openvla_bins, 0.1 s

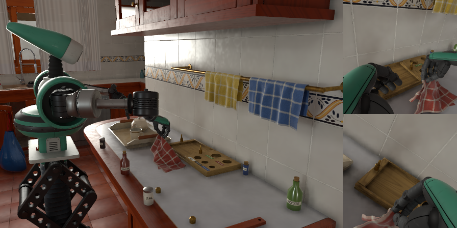R -53 110 1516, 3 90 43, 85 -25 47, 0, tips 15 47 121, 23 56 126, 4 54 126, -12 48 122, -27 50 109. L -199 8 1617, 26 83 -49, -97 22 -14, 73, tips 15 -3 124, 21 -90 125, 4 -90 125, -12 -91 121, -27 -92 108. Base. Camera 591, -1 -97 -23

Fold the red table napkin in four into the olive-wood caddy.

128 118 123 134 127 129 0 128 128 128 128 128 128 128 128 128 128 128 128 128 128 128 128 128 128 128 128 128 193 128 128 128 128 128 128 128 128 128 128 128 128 128 128 128 128 128 128
